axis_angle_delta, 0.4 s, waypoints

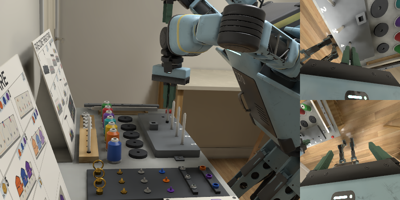R 406 -148 336, 0 0 -100, 0 -100 0, 110. L 418 187 85, 0 0 -100, 88 -48 0, 6. Base. Camera 573 1288 383, -8 -96 -25, -100 7 7

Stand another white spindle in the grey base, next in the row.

right position: 0.0 0.0 0.0
left position: 0.0 0.0 -0.8; rotation: 0.05 0.62 0.78 0.3; gripper: 0.0
base: 0.0 0.0 0.0
